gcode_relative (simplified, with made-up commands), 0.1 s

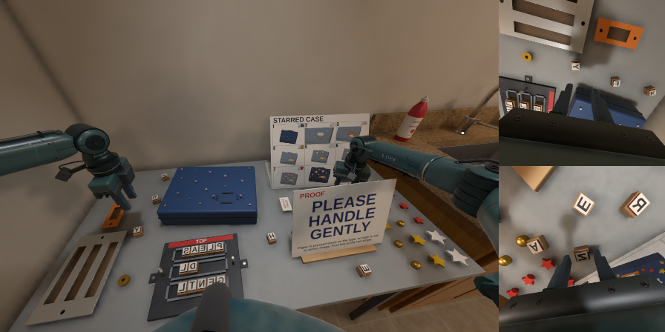R 537 -459 36, 0 0 -100, 47 88 -1, 42. L 510 286 144, 0 -1 -100, 100 -1 0, 35. Base. Camera 114 -14 550, 77 -12 -62, -16 -99 0

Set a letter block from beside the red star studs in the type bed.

T1 G91 G1 X0.0 Y0.4 Z-3.2
